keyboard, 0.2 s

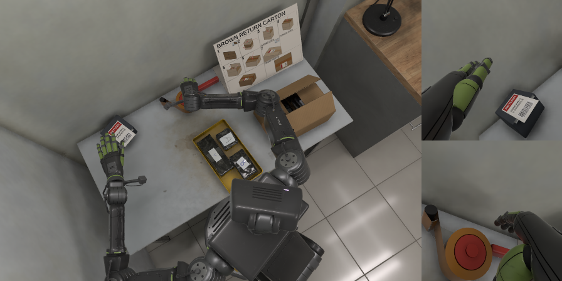R -190 1359 615, -2 100 5, -24 -5 97, 96, tips 16 -18 119, 21 113 120, 4 115 120, -13 116 117, -28 113 96. L -454 1272 317, -15 89 44, 29 46 -84, 29, tips 56 -104 74, 27 -143 97, 4 -153 102, -18 -145 98, -40 -123 85. Base. Camera 1482, -6 96 28, 100 6 0

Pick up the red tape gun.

R> d4 f8 w5 k2 thumb 0 -11 -3 index 0 6 -2 middle 0 2 0 L> x1
